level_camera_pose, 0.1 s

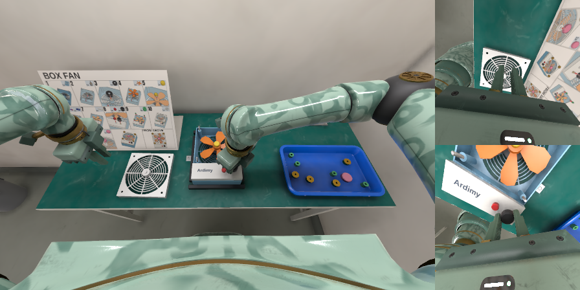R 52 459 205, -1 100 -1, 70 1 71, 26. L -346 423 218, 0 100 -1, -1 1 100, 16. Base. Camera 564, 0 85 53, 100 0 0
R513615301499600499570501571026 L413606304500600499499501600016 B500500500

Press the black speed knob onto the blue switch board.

R513617302499600500570501571001
